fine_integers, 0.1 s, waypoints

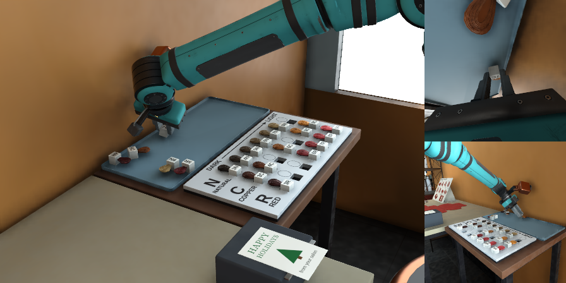R 855 -125 31, 13 -61 -79, 96 -11 24, 21. Base. Camera 477 972 589, 20 -86 -46, -98 -21 -3
85464,-12519,3107,19427,16034,-4011,2114,0,0,0

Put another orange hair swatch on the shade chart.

85516,-12575,2954,19513,16030,-4075,1105,26,3,-1
